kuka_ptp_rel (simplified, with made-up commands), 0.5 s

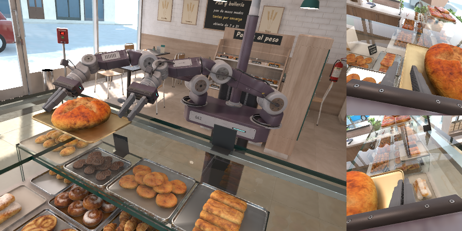R joints 43 63 40 57 45 -74, 663 -548 21, 85 1 -53, 1 -100 0, 3. L joints -58 60 41 -60 57 83, 564 -251 45, 86 1 -51, 1 -100 0, 33. Torso joints 926. Camera 1183 241 400, -82 -40 -40, -48 87 10

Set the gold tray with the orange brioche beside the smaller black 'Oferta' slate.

R: PTP_REL {A1 0.01, A2 0.03, A3 -0.08, A4 -0.03, A5 0.05, A6 0.05}
R: GRIP(0.0)
L: PTP_REL {A1 0.38, A2 2.21, A3 -2.44, A4 0.17, A5 -0.21, A6 -0.46}
